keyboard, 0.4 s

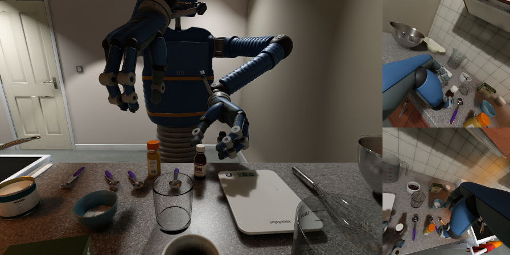R -122 74 483, -1 100 0, -47 0 -88, 75, tips 27 24 198, 41 125 199, 11 125 199, -18 65 107. L 56 211 515, -55 50 -67, -77 0 64, 65, tips 27 -30 198, 42 -120 200, 11 -120 200, -18 -65 107. Camera 1214, 0 30 95, 100 -1 0

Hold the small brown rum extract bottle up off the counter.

L> a14 f25 s15 x12 thumb -1 -4 0 index 0 6 0 middle 0 7 0
